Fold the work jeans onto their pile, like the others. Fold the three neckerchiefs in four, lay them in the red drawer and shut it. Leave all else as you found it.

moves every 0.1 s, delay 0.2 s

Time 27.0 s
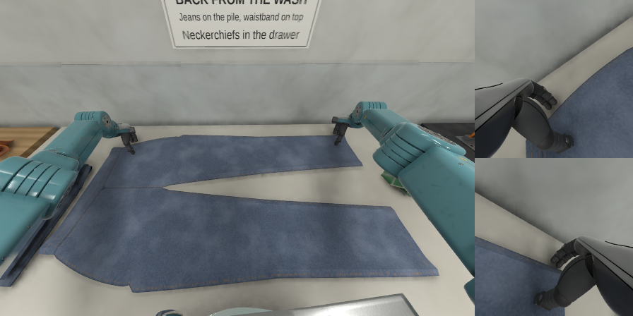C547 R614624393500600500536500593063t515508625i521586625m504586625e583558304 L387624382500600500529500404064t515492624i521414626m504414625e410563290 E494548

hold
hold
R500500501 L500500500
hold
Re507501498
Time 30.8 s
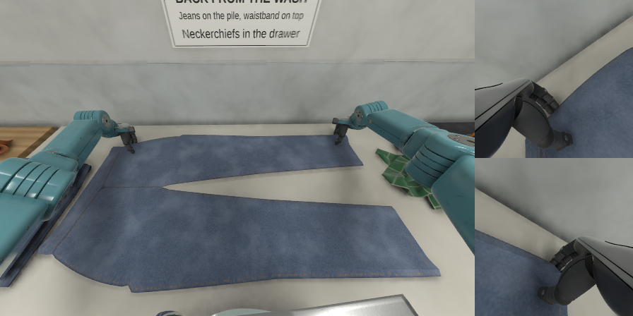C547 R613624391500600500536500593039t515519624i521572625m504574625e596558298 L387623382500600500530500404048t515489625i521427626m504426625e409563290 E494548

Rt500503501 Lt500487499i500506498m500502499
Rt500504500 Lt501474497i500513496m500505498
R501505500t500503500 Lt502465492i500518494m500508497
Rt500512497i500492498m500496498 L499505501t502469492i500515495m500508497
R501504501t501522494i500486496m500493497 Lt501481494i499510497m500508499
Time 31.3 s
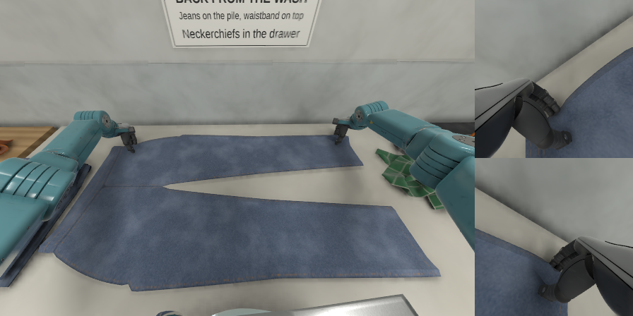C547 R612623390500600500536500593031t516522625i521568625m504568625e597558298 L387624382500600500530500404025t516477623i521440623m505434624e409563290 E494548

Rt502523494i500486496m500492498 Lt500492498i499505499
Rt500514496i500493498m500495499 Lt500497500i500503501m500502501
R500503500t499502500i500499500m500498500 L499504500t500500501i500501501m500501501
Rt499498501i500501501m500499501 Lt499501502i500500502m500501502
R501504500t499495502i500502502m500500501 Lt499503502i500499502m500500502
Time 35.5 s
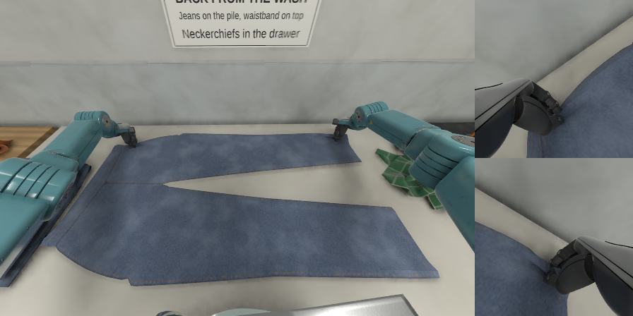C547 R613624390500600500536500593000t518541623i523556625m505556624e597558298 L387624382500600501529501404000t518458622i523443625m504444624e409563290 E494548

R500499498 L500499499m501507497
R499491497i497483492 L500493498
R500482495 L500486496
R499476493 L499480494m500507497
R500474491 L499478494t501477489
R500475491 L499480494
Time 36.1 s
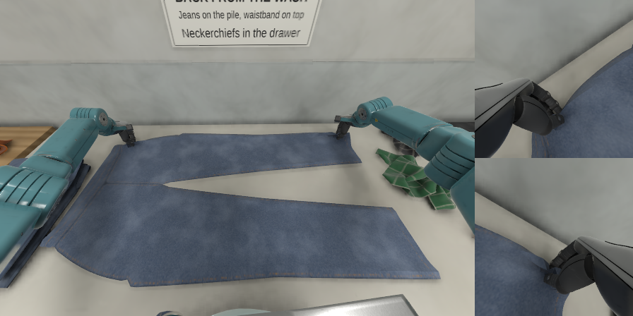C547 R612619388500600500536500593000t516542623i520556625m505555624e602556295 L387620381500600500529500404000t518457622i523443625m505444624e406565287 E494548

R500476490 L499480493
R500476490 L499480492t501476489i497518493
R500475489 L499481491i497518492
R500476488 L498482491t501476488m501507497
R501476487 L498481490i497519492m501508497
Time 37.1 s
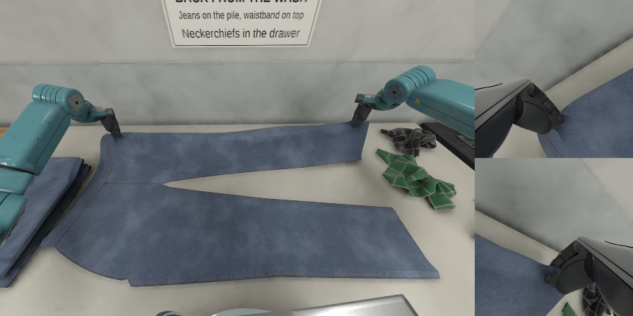C547 R611594376500600500536500593000t516542623i519556625m505555624e617544282 L387600372500600500529501404000t517457623i517444625m505446624e393567278 E494548

R501480481 L498484484
R501481481 L498486484
R501484480 L498487484m500507496
R500486479 L498488484
R500487479 L498489484e488496488
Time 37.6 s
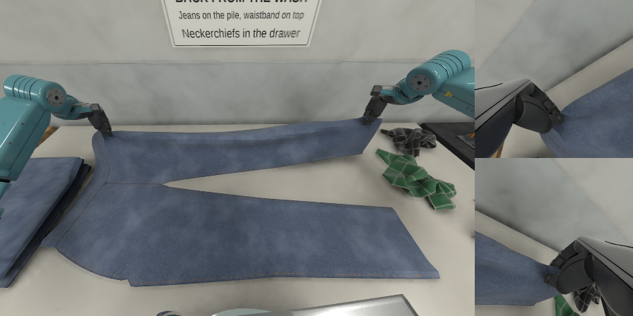C547 R611584367500600500536500593000t516542623i519556625m505555624e623541274 L386592364500600501529501404000t518456623i518444625m505446624e387567272 E494548

R500487478 L498490483
R500488477 L498490482
R501489476 L499490482
R501489476 L499491482
R500490475 L498491481
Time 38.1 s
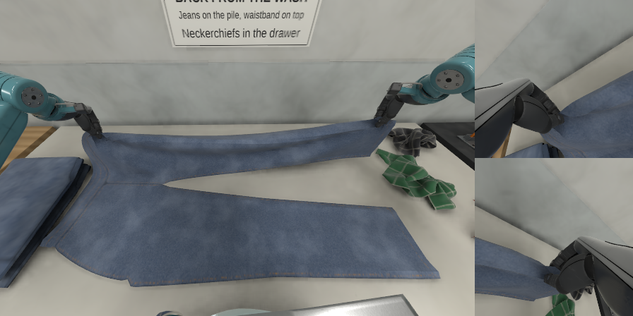C547 R611577355500600500536500593000t516542623i519556625m505556624e628539265 L386587355500600500529501404000t518456623i518444625m505447624e381566266 E494548

R500491474 L498493480
R500492473 L498493480
R501493474 L498494481
R501495477 L498495483
R501496481 L498497486
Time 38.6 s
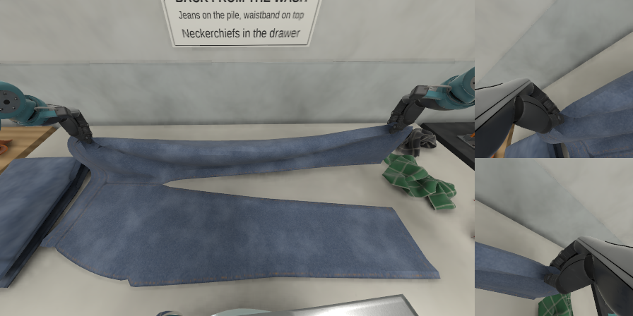C547 R610573342500600500536500593000t516542623i519556625m505556624e631538254 L386583345500600500529501404000t518456623i518444625m505447624e376565258 E494548

R500498486 L499497490
R500499492 L499498495
hold
hold
L498499500
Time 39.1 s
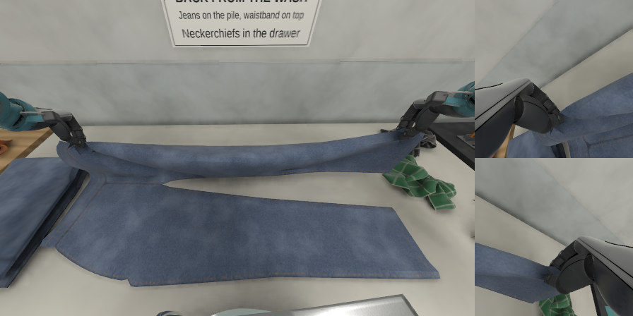C547 R610572334500600500536500593000t516542623i519556625m505556624e633538247 L386582339500600500529500404000t518456623i518444625m505447624e373564253 E494548

hold
hold
hold
hold
hold
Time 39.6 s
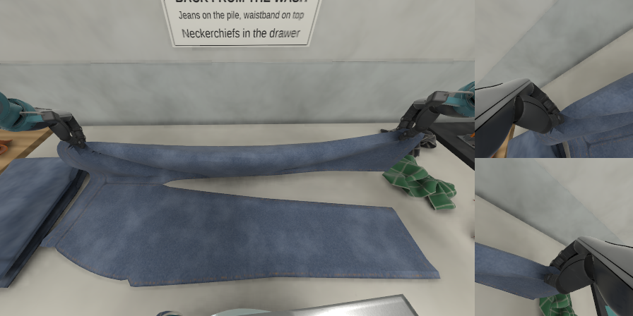C547 R610572334500600500536500593000t516542623i519556625m505556624e633538246 L386582339500600500529500404000t518456623i518444625m505447624e373564252 E494548

hold
hold
hold
hold
hold
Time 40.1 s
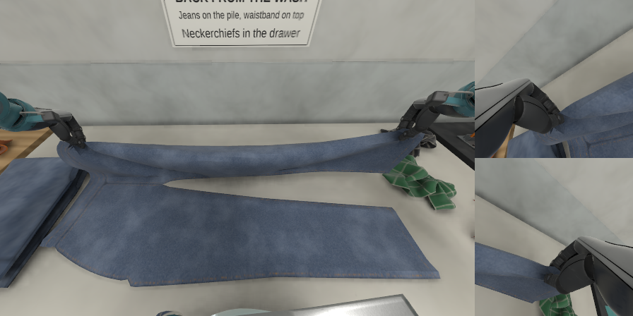C547 R610572334500600500536500593000t516542623i519556625m505556624e633538246 L386582339500600500529500404000t518456623i518444625m505447624e373564252 E494548

hold
hold
hold
hold
hold
hold
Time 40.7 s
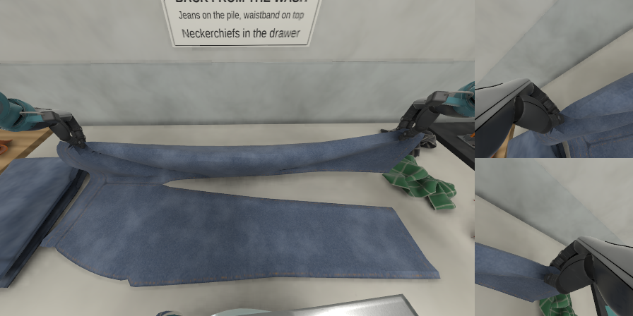C547 R610572334500600500536500593000t516542623i519556625m505556624e633538246 L386582339500600500529500404000t518456623i518444625m505447624e373564252 E494548

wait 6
R501499502 L498499501 B499500500
R500499503500499500500 L498499502 B498500499
R499499505 L498499503 B496501499
R499499507 L497499504 B495501498
R499499509 L496499505500499500500 B493501498
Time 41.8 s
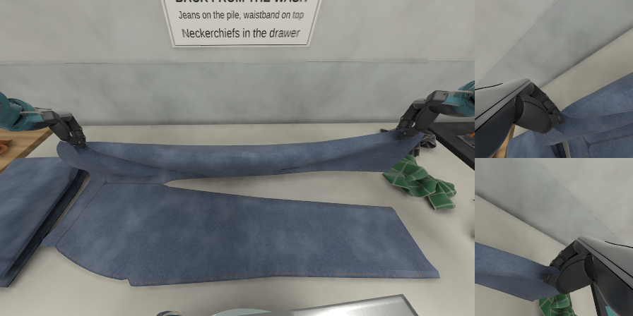C547 R610572335500600500536500593000t516542623i519556625m505556624e633538247 L386582340500600500529500404000t518456623i518444625m505447624e373564253 E494548

R499499510 L496499507 B492500498
R498499512501499500500 L496498507 B491501497
R498499513 L496499508500499501500 B490501496
R496499515500499500500 L495499509 B489501496
R496499516 L495499510501499500500 B488501496
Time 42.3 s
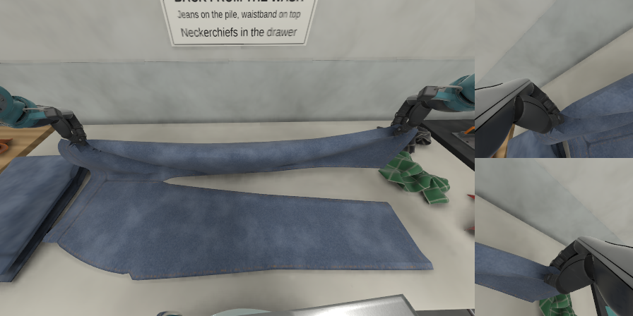C547 R609572339500600500535500594000t516542623i519556625m505556624e632538251 L384582342500600500530500405000t518456623i518444625m505447624e374564255 E494548

R497500517500499500500 L495499510501499500500 B487502496
R496499518 L494499511 B486502496
R495499519 L494499511500499500500 B485501495
R495499520501499500500e493497518 L494499512500498500500 B484501495
R496500520e493497516 L495499513 B484502495
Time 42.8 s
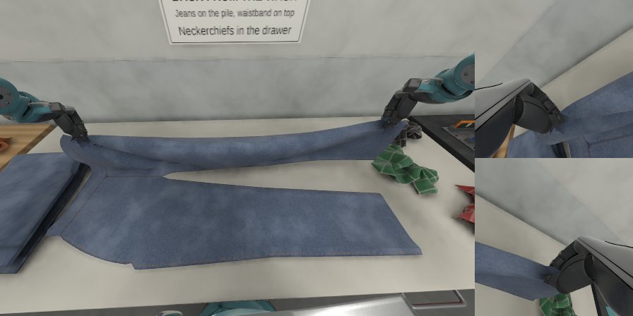C547 R607572348500600500533500594000t516542623i519556625m505556624e630538260 L382582347500600500531500405000t518456623i518444625m505447624e376564259 E494548

R495499520500499499500e492497517 L494499512 B484502495
R494500521500498499500 L493500512500499500500 B484502494
R494499522 L494499513 B484502494
R495500521 L494499513501498501500 B484502494
R494499521500499500500 L493499512 B483501495
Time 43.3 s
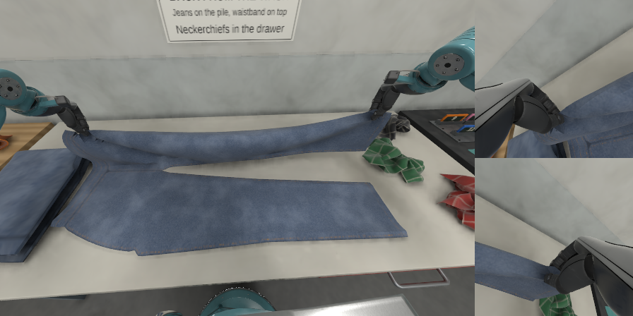C547 R604572359500600500531500595000t516542623i519556625m505556624e626538270 L380583354500600500533499406000t518456623i518444625m505447624e380563265 E494548

R495499521 L493500511 B483501495
R495499520501499500500 L494499511500499500500 B484502495
R495500519501499500500 L494499511 B485502495
R494500518 L494500511500499500500 B486502495
R495499517500499500500 L495499510 B487501495
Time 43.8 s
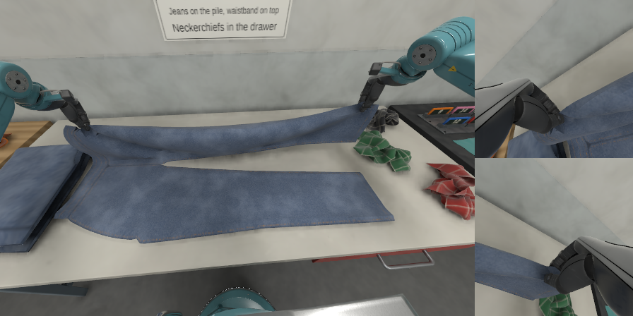C547 R601572370500600500530500596000t516542623i519556625m505556624e619538280 L377582361500600500535500406000t518456623i518444625m505447624e383561270 E494548

R496499516 L495499510501499500500 B487501496
R496499515 L495499509 B488501497
R496499513501499499500 L495500507500499501500 B489501497
R496499512 L496499507500499501500 B491501497
R498500511 L497500506 B492501497
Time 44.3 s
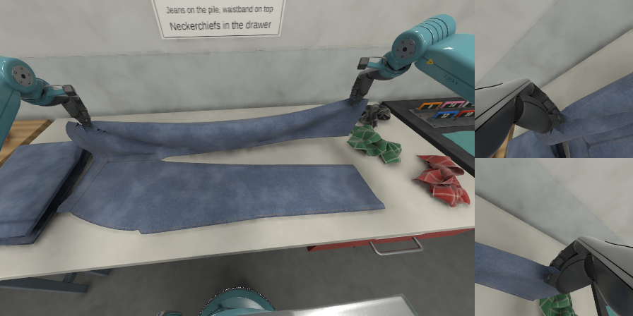C547 R598572379500600500528501596000t516542623i519556625m505556624e613537287 L374582366500600500537500407000t518456623i518444625m505447624e386559275 E494548

R498500509500500500500 L497499505500499500500 B493501497
R498499506 L497500504 B494501498
R498499505 L498499503 B496500499
B497500499
R500500502 L499499501
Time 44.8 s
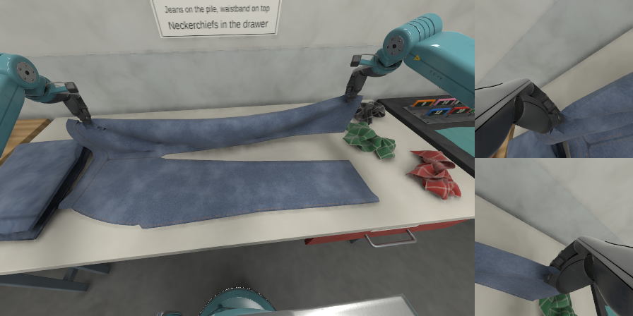C547 R597572384500600500527500596000t516542623i519556625m505556624e609537291 L373583369500600500538500407000t518456623i518444625m505447624e389557278 E494548

hold
hold
hold
hold
L500500500
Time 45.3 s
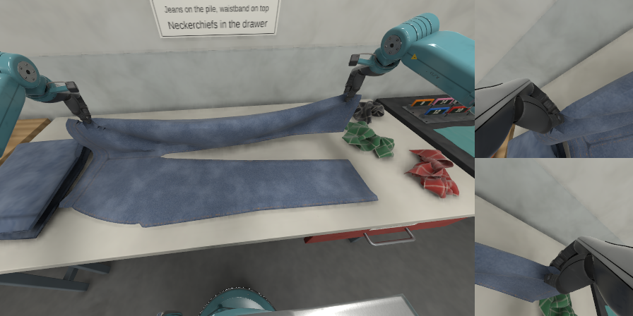C547 R596572385500600500527500596000t516542623i519556625m505556624e608537292 L373583370500600500538500407000t518456623i518444625m505447624e389556278 E494548

R500500500 L500500500
hold
hold
hold
hold
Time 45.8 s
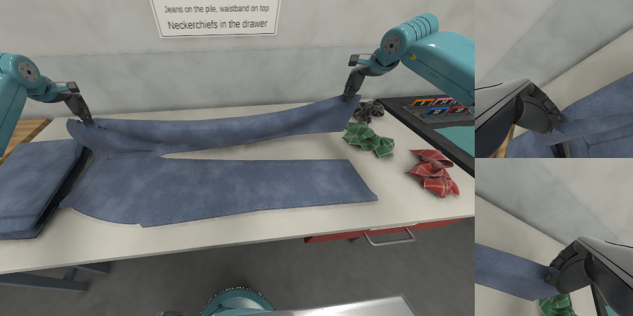C547 R596572385500600500527500596000t516542623i519556625m505556624e608537292 L373583370500600500538500407000t518456623i518444625m505447624e389556279 E494548

hold
hold
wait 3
Re499504502
Re498511502
Re497516502
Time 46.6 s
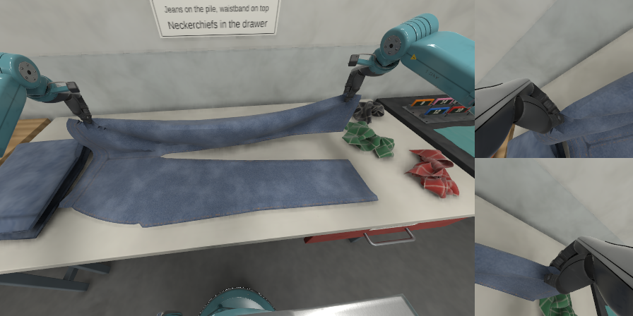C547 R596572385500600500527500596000t516542623i519556625m505556624e608537292 L373583370500600500538500407000t518456623i518444625m505447624e389556279 E494548

Re496517502
Re494517504
Re493517504
Re492517504
Re491516505
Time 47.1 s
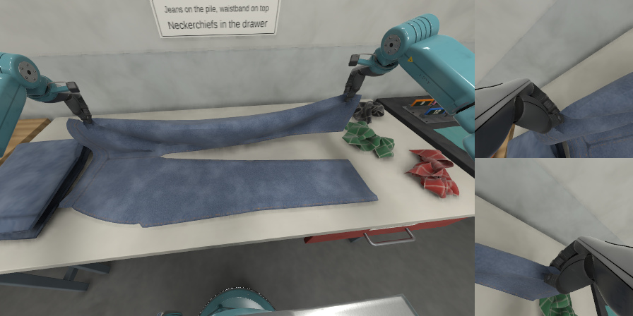C547 R596572385500600500527500596000t516542623i519556625m505556624e606544293 L373583370500600500538500407000t518456623i518444625m505447624e389556279 E494548

R500499500e489516505
Re487516506 L499499499
Re486516506
Re485515506
Re484514506
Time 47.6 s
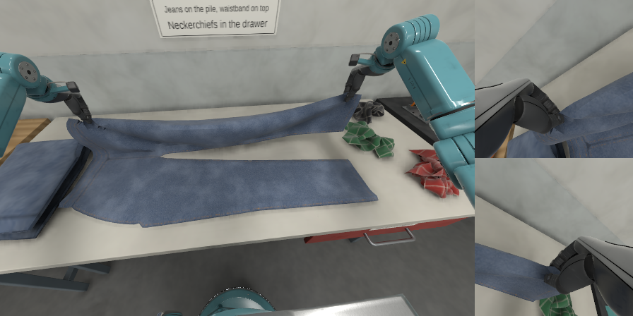C547 R596572385500600500527500596000t516542623i519556625m505556624e600555297 L373583370500600500538500407000t518456623i518444625m505447624e389557279 E494548

R501499497e488513503 L499499498
R502500489502500499500e504513493 L500499493502500501500
R502499481504500499500e521512482 L501500487504500501500
R503499472505500498500e533510473 L501500480505500502500
R503500467506500498500e539506466 L501501476506500502500
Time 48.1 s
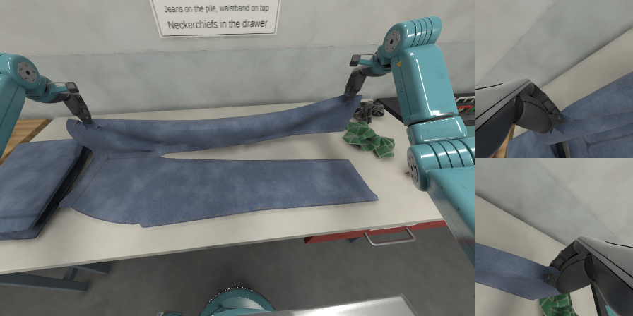C548 R596572383500600501527499596000t516542623i519556625m505556624e596561297 L373583369499600501538501407000t518456623i518444625m505447624e388557277 E494548

R503502466506500499500e537504463 L502502475506500502500
R502503466506500499500 L503502475506500502500
R502503466506499499500 L503503476506500503500
R502503467506499499500 L502504476506500503500
R503503468506500499500 L502504475506500502500
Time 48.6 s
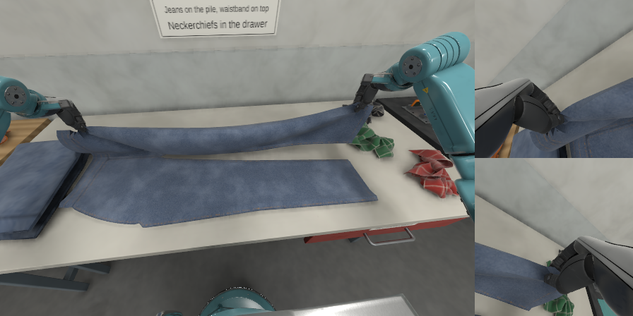C547 R598573367504599514527486595000t516542623i519556625m505556624e616565277 L374584357495599513538514408000t518456623i518444625m505447624e377566259 E494548

R503505468506500498500 L502505475506500502500
R503509468506500498500e522492459 L502507475506500503500i502518492
R501513469506500499500e515501460 L503509474506500503500
R501516470506499499500e507513461 L503512474507500503500
R502518470506499498500e500523461 L503513474507500502500m500506497
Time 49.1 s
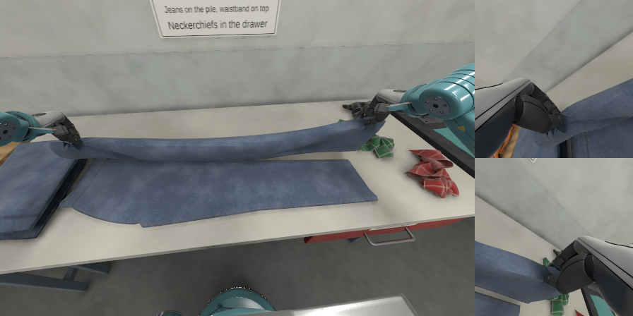C547 R599576350508596526526473593000t516542623i519556625m505556625e627564256 L375587345490597524537526411000t518457623i517444625m505447624e370566241 E494548

R502522471506500498500 L503515474506500502500
R502523473506501498500 L503516476506500503500
R503523475506501498500 L503517478506500503500
R503523476506500498500e479534460 L503517480506500502500e496483479
R502523479505500498500e476531462 L503518482505500502500e498488483
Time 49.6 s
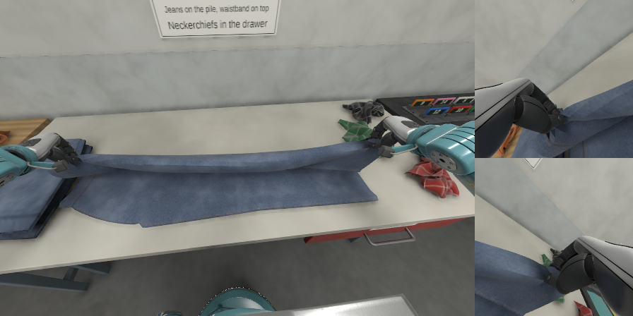C547 R600585338510593536525463589000t516542623i519556625m505556625e625575239 L376593334486593535535537414000t518457623i517444625m504447624e366561227 E494548

R502523482505500499500e462541467 L503519484504500502500t501475487e501498485
R502522485504500499500e436557475 L502519486504500502500e503508485
R501522486504500499500e426555481 L501519487504500501500
R499519489503500499500e443533484 L501516489503500501500
R500517491502500499500e466515485 L501514492502500501500
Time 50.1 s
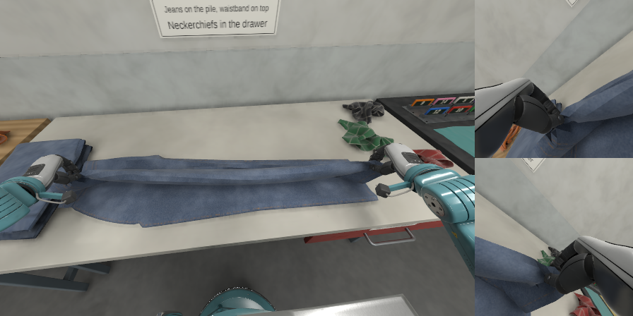C547 R601596327512589545524454585000t516542623i519556625m505556625e606597221 L377602326483589543534546418000t518457623i517444625m504447624e365558218 E494548

R501510495502500499500e483506491 L501508496
L500504498
R500500500
hold
hold
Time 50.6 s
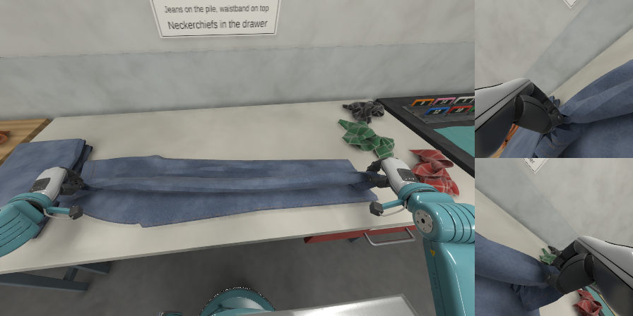C547 R601603324514586548523450583000t516542623i519557625m505556625e588606215 L377608322482587546533549420000t518456623i517444625m504447624e368564213 E494548

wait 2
R500494503499500501500e511496506 L499497501
R499487506498500501500e523491512 L499495503
R499481509497500501500e531487519 L499492506499499500500
R499478511496500501500e534485525 L498492507
R498477513496500501500e530485530 L498491508498500500500
